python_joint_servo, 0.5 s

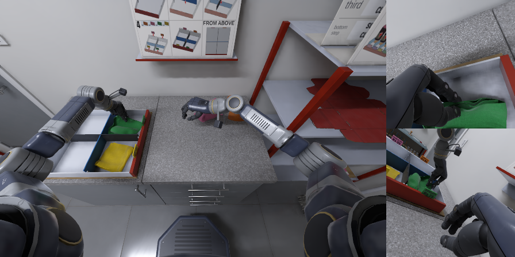R joints 33 59 -78 77 102 -40 -51, 562 27 137, 16 44 -88, 31 83 47, 7, tips 15 36 125, 23 58 126, 7 57 126, -10 40 66, -21 39 60. L joints 50 68 -77 58 61 -63 28, 624 364 62, -15 -21 -97, -93 -30 21, 0, tips 14 -36 126, 24 -50 126, 6 -52 126, -10 -43 56, -22 -42 51. Torso joints 648. Base. Head 0 52. Camera 110 1 632, 61 0 -79, 0 -100 0
right.servo_j([0.580, 1.037, -1.369, 1.338, 1.784, -0.705, -0.889])
right.gripper.move(0.007)
right.move_thumb(0.015, 0.036, 0.125)
right.move_index(0.023, 0.058, 0.126)
right.move_middle(0.007, 0.057, 0.126)
right.move_ring(-0.010, 0.040, 0.066)
right.move_little(-0.021, 0.039, 0.060)
left.servo_j([0.874, 1.194, -1.350, 1.012, 1.072, -1.091, 0.494])
left.gripper.move(0.000)
left.move_thumb(0.014, -0.036, 0.126)
left.move_index(0.024, -0.050, 0.126)
left.move_middle(0.006, -0.052, 0.126)
left.move_ring(-0.010, -0.043, 0.056)
left.move_little(-0.022, -0.042, 0.051)
torso.move(0.648)
base.move(0.000, 0.000, 0.000)
head.move(0.000, 0.908)

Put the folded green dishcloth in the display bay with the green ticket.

right.move_thumb(0.015, 0.036, 0.124)
right.move_middle(0.007, 0.056, 0.125)
left.servo_j([0.840, 1.180, -1.365, 0.989, 0.992, -1.011, 0.537])
left.move_thumb(0.017, -0.062, 0.116)
left.move_index(0.021, -0.039, 0.121)
left.move_middle(0.005, -0.042, 0.121)
left.move_ring(-0.010, -0.044, 0.055)
left.move_little(-0.021, -0.041, 0.052)
